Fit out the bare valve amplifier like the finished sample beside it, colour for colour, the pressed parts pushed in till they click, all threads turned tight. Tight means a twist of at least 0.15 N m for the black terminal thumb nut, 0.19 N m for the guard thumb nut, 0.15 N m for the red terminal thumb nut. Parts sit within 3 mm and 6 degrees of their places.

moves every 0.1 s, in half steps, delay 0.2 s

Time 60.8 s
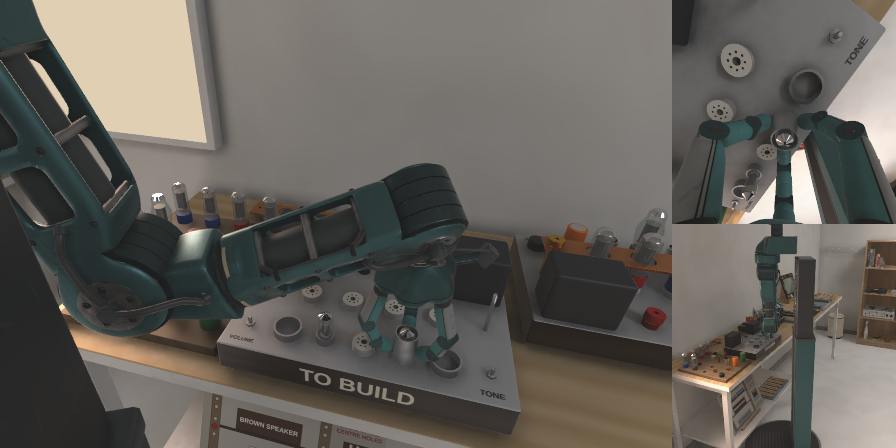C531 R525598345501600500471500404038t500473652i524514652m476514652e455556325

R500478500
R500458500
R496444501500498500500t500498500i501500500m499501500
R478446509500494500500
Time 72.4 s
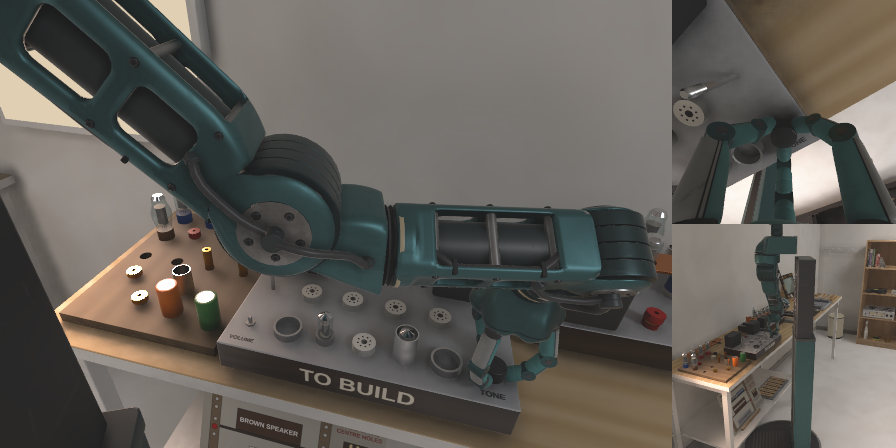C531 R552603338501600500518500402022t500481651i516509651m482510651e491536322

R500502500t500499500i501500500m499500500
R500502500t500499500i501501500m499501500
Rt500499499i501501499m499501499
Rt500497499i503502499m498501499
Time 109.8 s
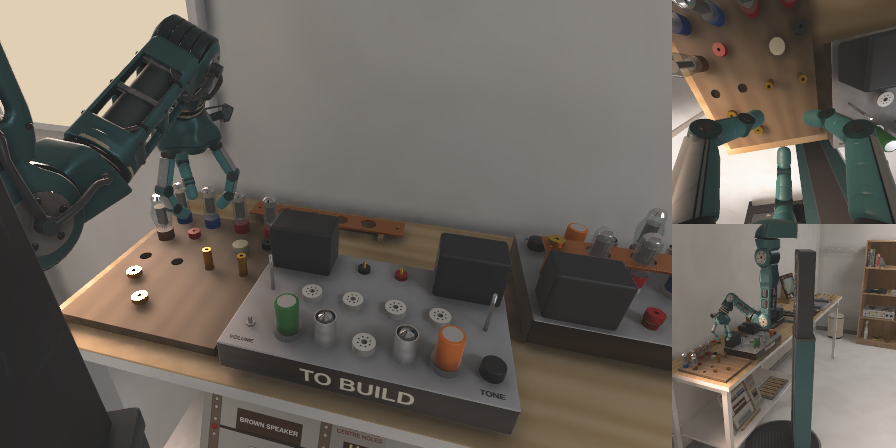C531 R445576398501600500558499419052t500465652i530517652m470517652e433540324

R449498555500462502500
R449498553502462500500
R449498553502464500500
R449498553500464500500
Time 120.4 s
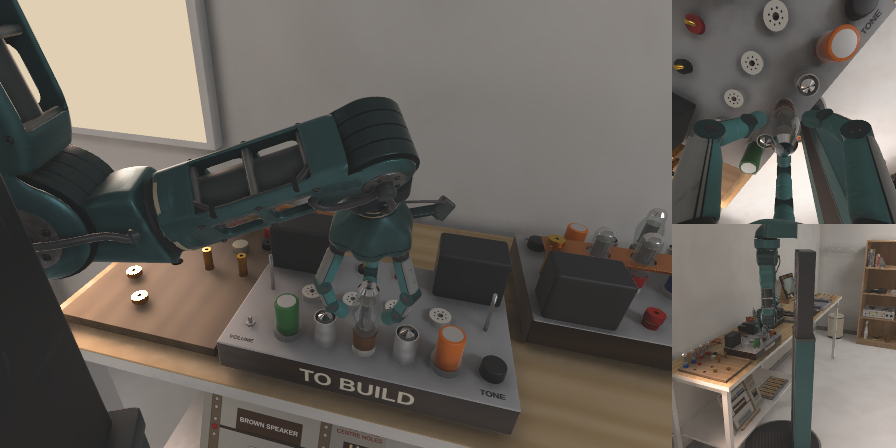C531 R511583349501600501481501402048t500468653i528516652m472516652e443540324

R477454541500498500500t500504499i496497499m504498499
R467474566500496500500t500511497i487493496m513493496
R456492586500494502500t500501500i499499500m501500500
R450502597t500507498i491495497m508495497
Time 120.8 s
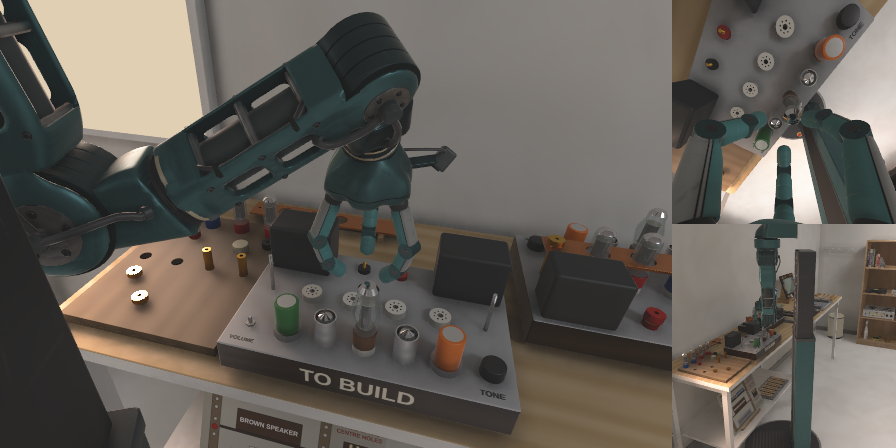C531 R509570353502600501481501402045t500470652i527515652m473516652e445539325

R448506601500496500500t500496502i505503502m495503502
R448508601502494500500
R448510601502494500500
R450512599502494500500
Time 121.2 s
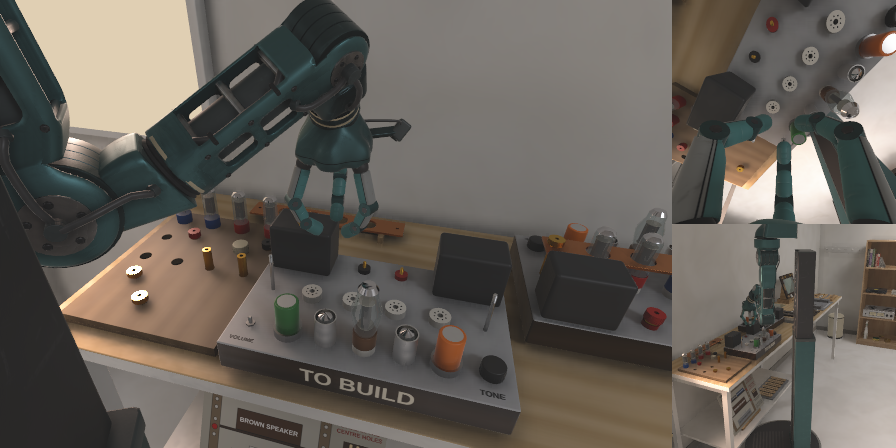C531 R499569373501600500485500401030t500476651i520511650m480512650e443539328

R450512599502494500500t500499500
R450512599502496500500
R448512601500496500500
R448512601500494502500
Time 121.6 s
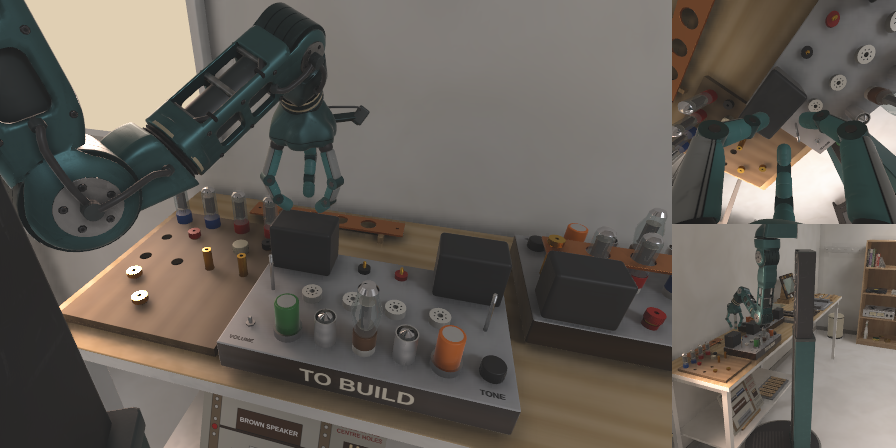C531 R488572395501600500489500401041t500471653i525514652m475515652e443539334

R450514599502494502500
R452516596502496500500
R456520584502496500500
R462524571502496500500
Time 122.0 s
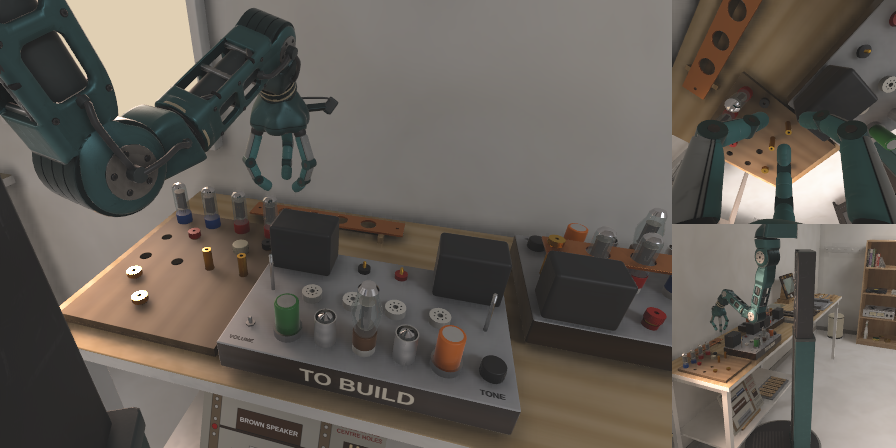C531 R477575417500600499493499400042t500471653i525515652m475515652e445537345

R473528552
R482530536502498500500
R491526519
R497518506
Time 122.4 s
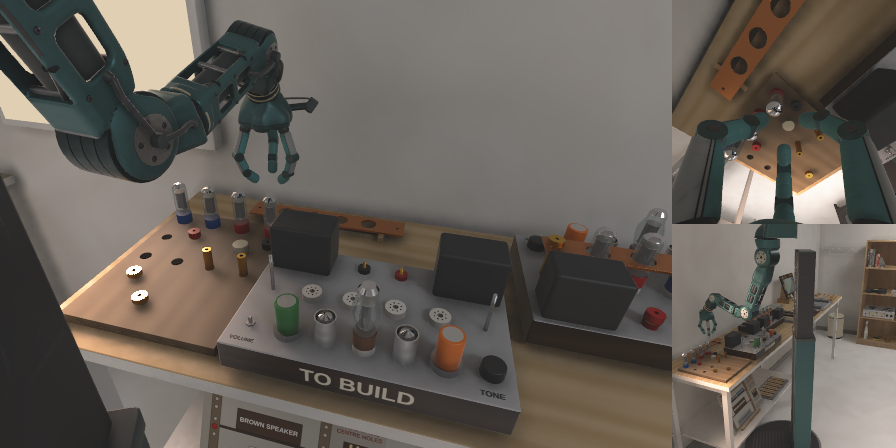C531 R469580433500600499496499400042t500471653i525515652m475515652e445533355

R500508500
R500504498
hold
hold
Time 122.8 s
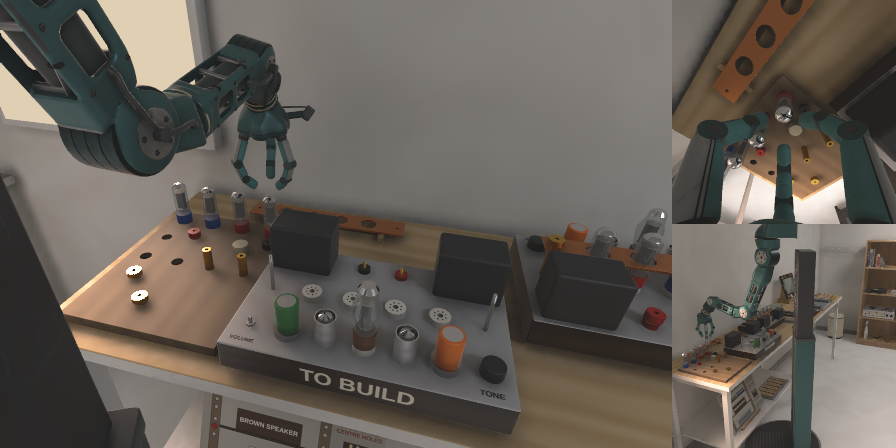C531 R468584435500600500496500400042t500471653i525515652m475515652e445533356

R500508500
R500520500
R500536500
R500550500
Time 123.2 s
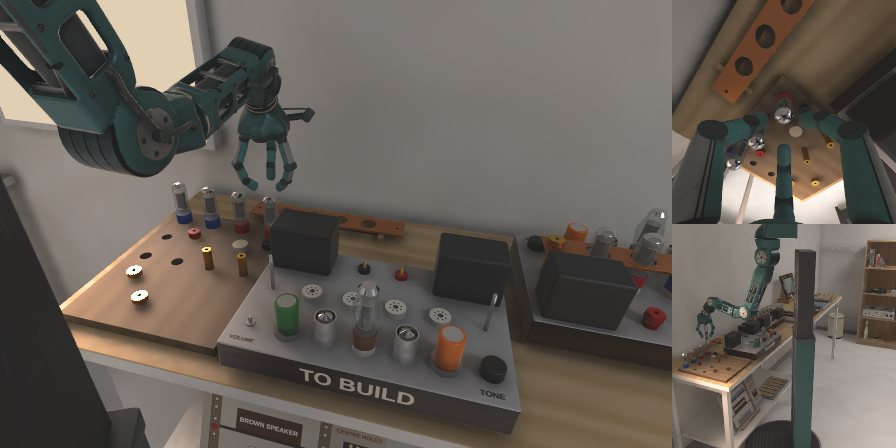C531 R468585435500600500496500400042t500471653i525515652m475515652e445533356

R500550500
R502542502t500503500i498499500m502499500
R500530502t500505500i496498500m503498500
R500518500t500505500
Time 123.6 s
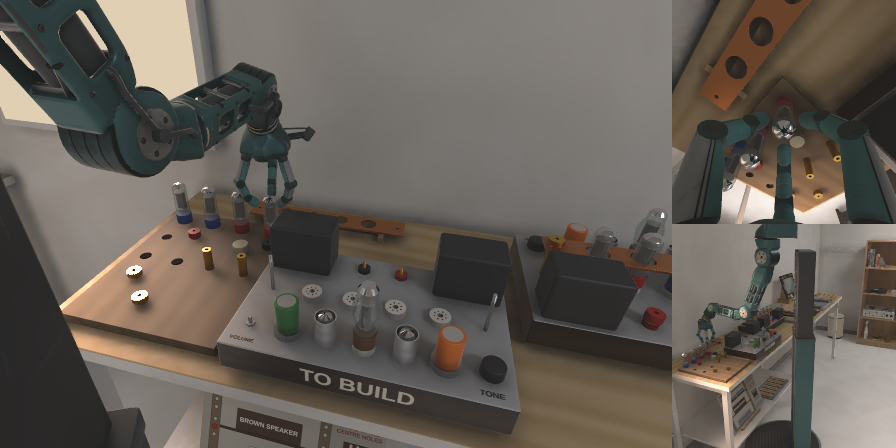C531 R468595435500600500496500400042t500471653i525515652m475515652e445533356

R500508500t500505500i496498500m503498500
Rt500505500i496498500m503498500
R500500500t500505500i496498500m503498500
Rt500505500i496498500m503498500
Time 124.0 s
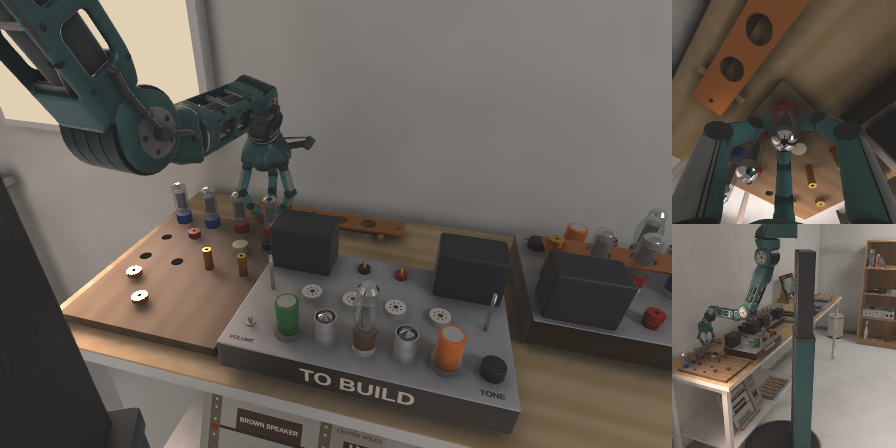C531 R468599435500600500496500400032t500477653i521512652m478513652e445533356

Rt500503500i496497500m503498500
Rt500504498i495497498m504498498
Rt500512494i485491492m514492493
Rt500519490i476486485m523487486
R500498500t500521488i474485482m526485484
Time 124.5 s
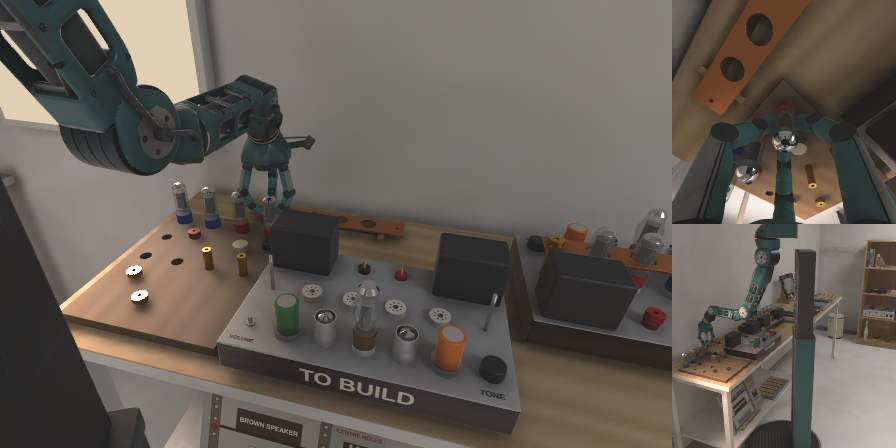C531 R468599435500600500496500400026t500480653i518511653m480512653e445533356

R500490500t500520489i475486483
R500478498i475486484m525486485
R505458495
R512440490
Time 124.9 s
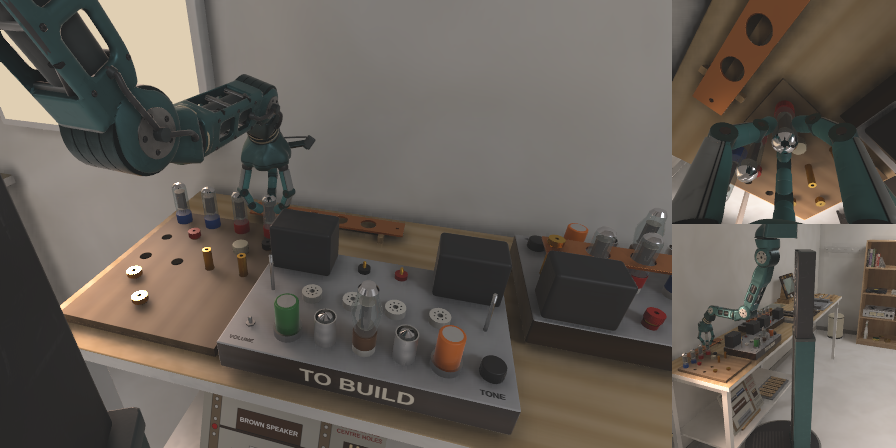C531 R468598435500600500496500400023t500482652i517510652m481511651e445533356

R528428478
R544422464
R556424454
R563428447
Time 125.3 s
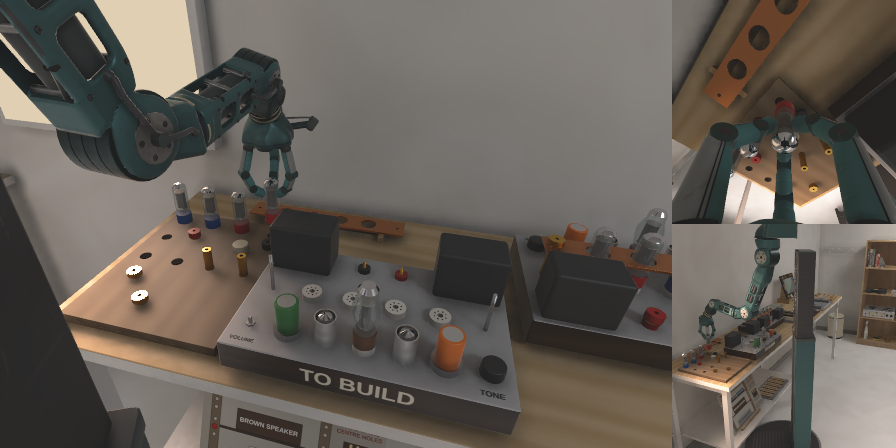C531 R471586433500600500496501400023t500482652i517510652m481511651e445533354

R565434446
R566436444
R566440440
R567446436
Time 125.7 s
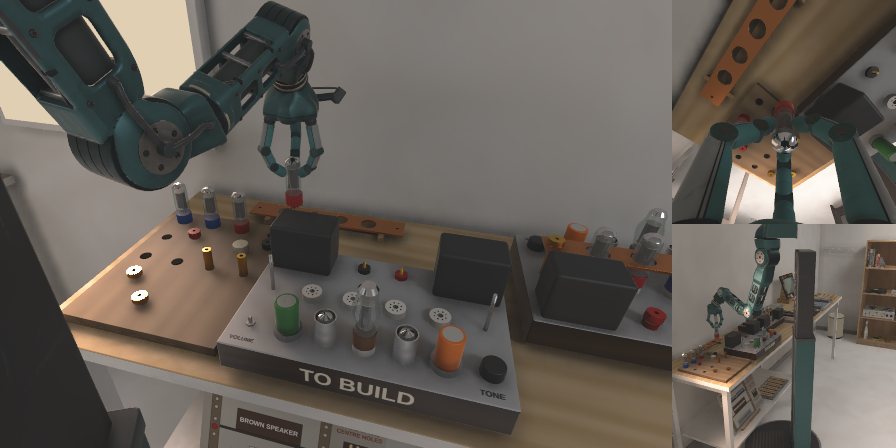C531 R484571422500600501496501400023t500482652i517510652m481511651e450534351

R566462427
R565480419
R562500415
R558516414
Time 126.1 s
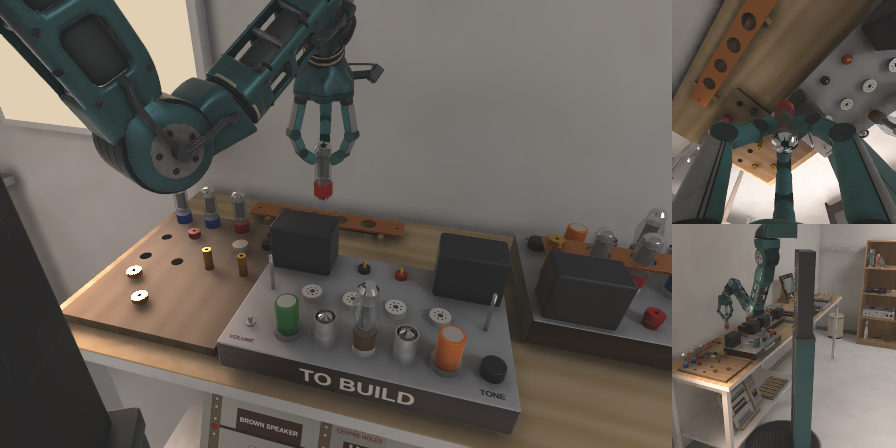C531 R498560408500600501496501400023t500482652i517510652m481511651e457533348

R556528414
R554534415
R552540417
R549544423
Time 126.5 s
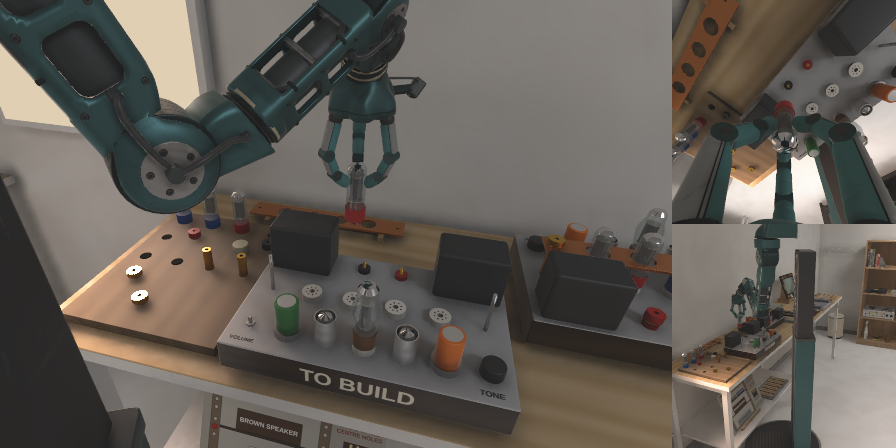C531 R511562389500600501496501400023t500482652i517510652m481511651e460534340

R543544434
R533544446
R522540463
R514538476
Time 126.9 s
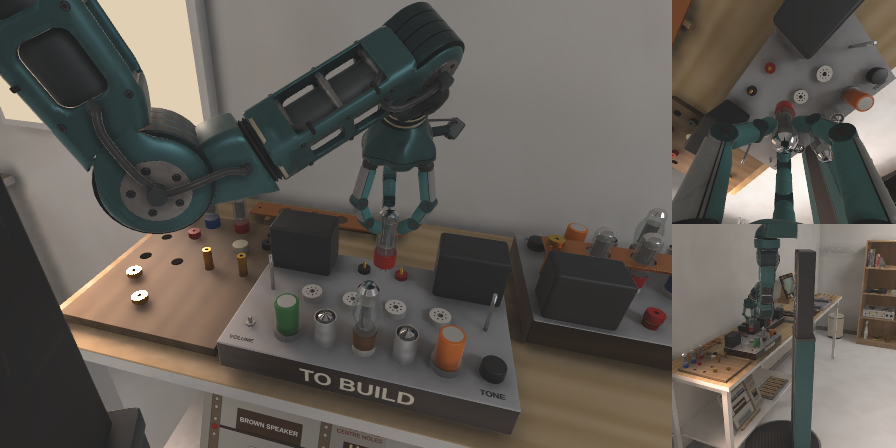C531 R521571372500600501496501400023t500482652i517510652m481511651e461534333

R508528489
R503518496
R500508500
hold
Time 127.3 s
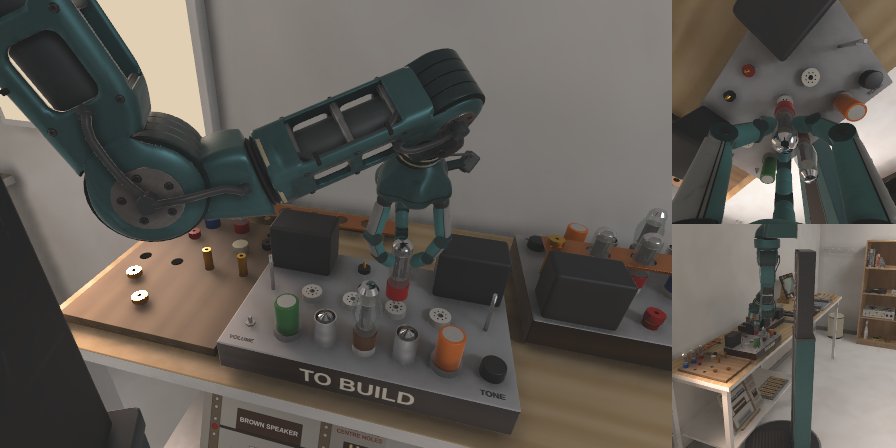C531 R525579366500600500496500400023t500482652i517510652m481511651e462535331

hold
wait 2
R498504502
R500510502
R500514500
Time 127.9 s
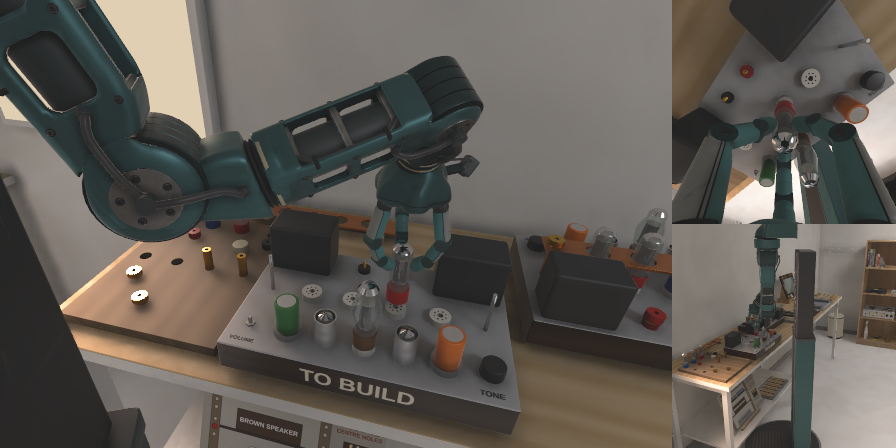C531 R525580366500600500496500400023t500482652i517510652m481511651e461535331

R500514500i475487484m525485484
R500514500i475487484
R498514500i475487485
R498518500i475487485
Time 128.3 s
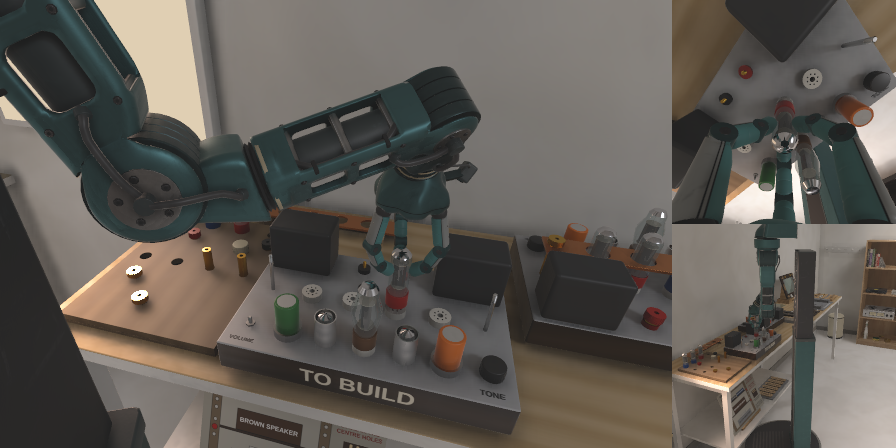C531 R525583366500600500496500400023t500482652i517510652m481511651e461535331

R498522500i475487484m524485485
R498524500i475487484m524485485
R498528498i475487485m524485486
R496526497
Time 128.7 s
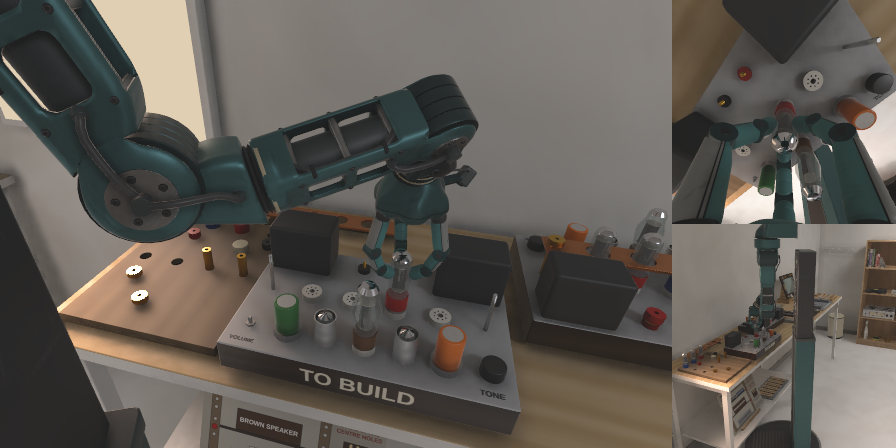C531 R525584366501600501496501400022t500482652i517510651m481511651e461535331

hold
R498520500
hold
Rt500515493i481489489m519489490
R498516500t500505498i493496497m507496497
R498510500t500499500i500500501m500500501
R498506500t500499500i501500500m499500500
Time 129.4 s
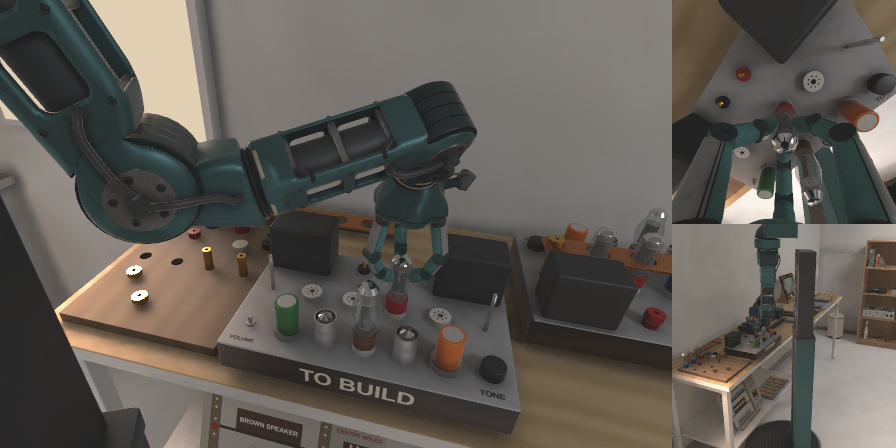C531 R525585366501600501496501400022t500482651i517510651m481511651e461535331

R498502500t500498500i501501500m499501500
R498498500t500498499i502501499m499501499
Rt500494500i504502500m496502500
Rt500494500i505503500m495503500
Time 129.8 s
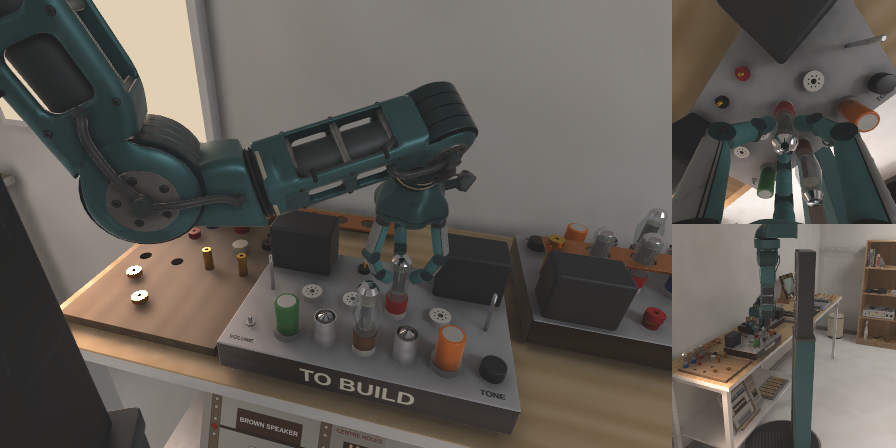C531 R525586366500600500496500400027t500480652i519511652m479512651e461535331

Rt500495501m496502501
Rm499500501
R500490500i501501501
R500478500
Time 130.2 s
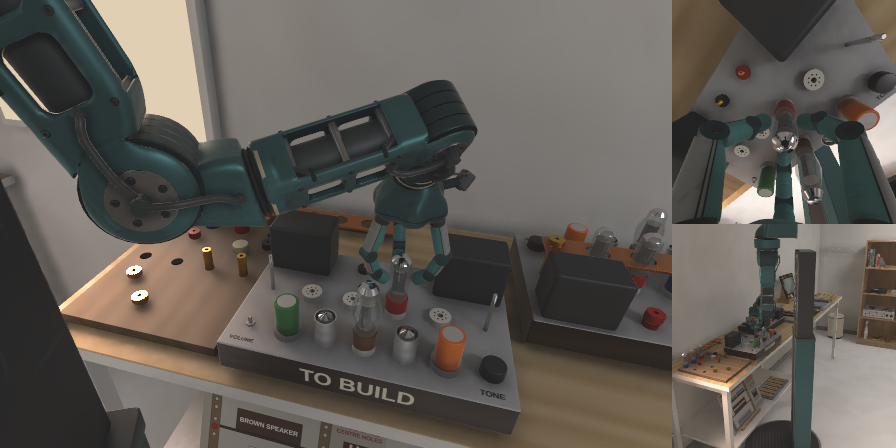C531 R524585366500600500496500400038t500474652i523513652m475514651e461535331

R500456500t500499500
R497442504500498500500t500497500i501501500m499501500
R484444514500490500500
R465456527500480500500
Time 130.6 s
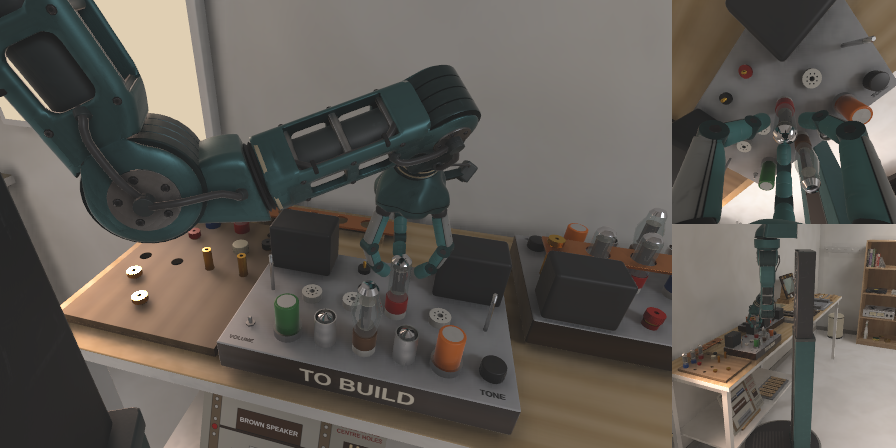C531 R525580366500600500496500400039t500473652i524514653m476514652e461535331

R449474541500470500500
R437488551500464500500
R433498552500462502500
R433504552500462502500
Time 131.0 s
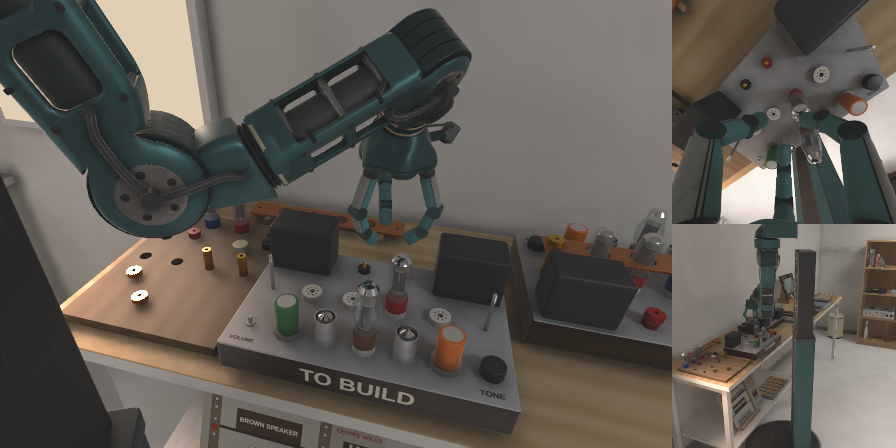C531 R518571372501600500510500400042t500470652i525515653m474515652e461535333

R435506552500462500500
R437508553500462500500
R437508553500462502500
R435508552500462502500
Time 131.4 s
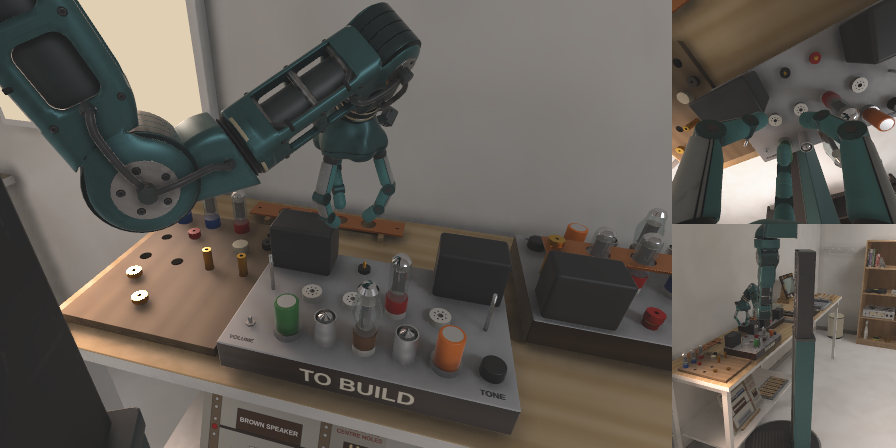C531 R504571383501600500538500407042t500470652i525515653m474515652e456536337

R435508551502462500500
R435510551502462500500
R438512549500462502500
R438514549500462502500
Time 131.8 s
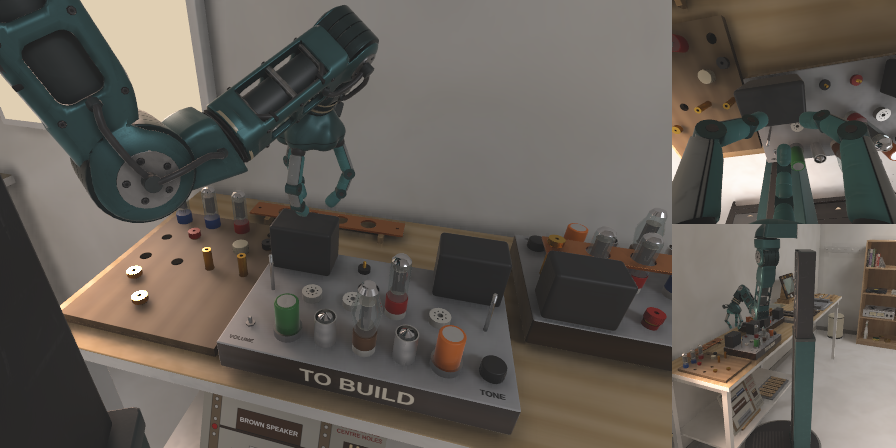C531 R490573395501600500562500422042t500470652i525515653m474515652e453536341

R440518549502462500500
R440524547502462500500
R442534544500462500500
R443544540500462500500
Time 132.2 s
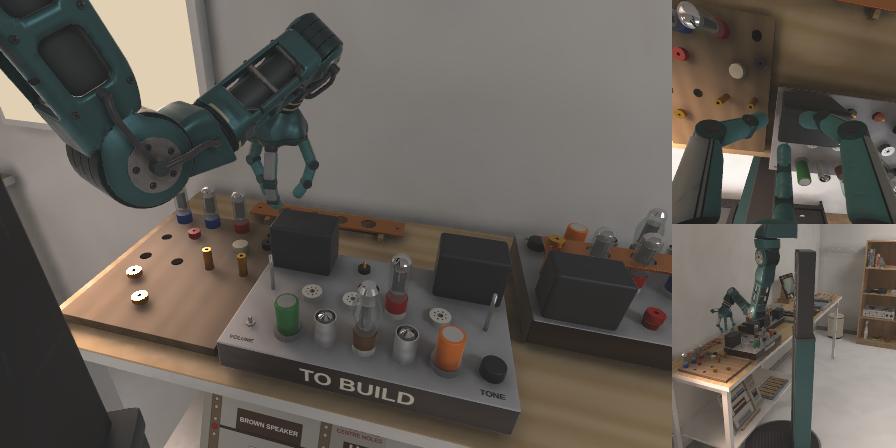C531 R477576405500600500582500443042t500470652i525515653m474515652e451535346

R443554538502462502500
R444562534502464502500
R451564527500468500500
R460562522500474500500
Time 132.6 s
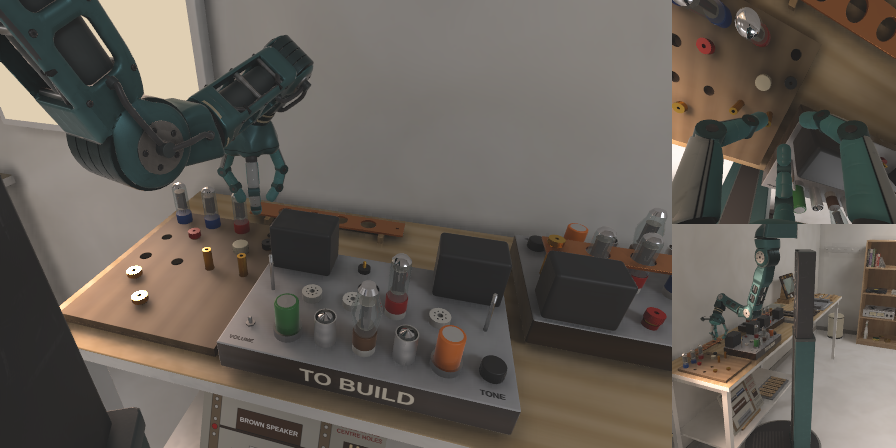C531 R464585414500600500595500469042t500470652i525515653m474515652e449534352

R471554516502480500500
R482544511502488500500
R493532505500494500500
R498520502
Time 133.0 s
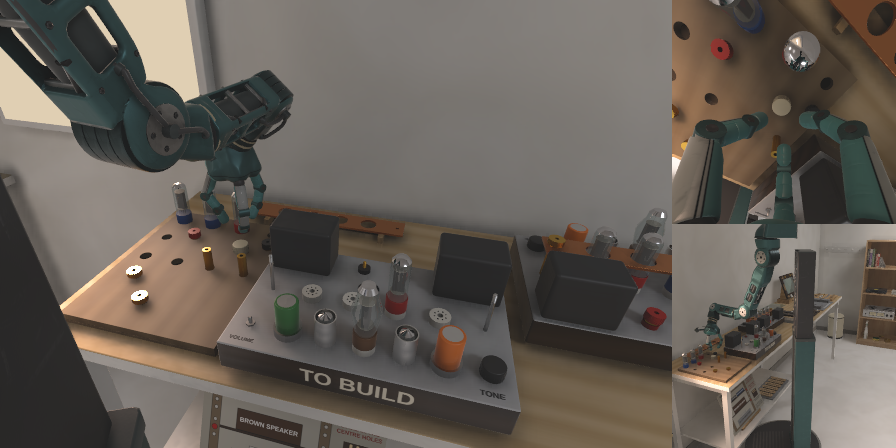C531 R456599420500600500599500488042t500470652i525515653m474515652e447532358

hold
hold
R500500500
hold
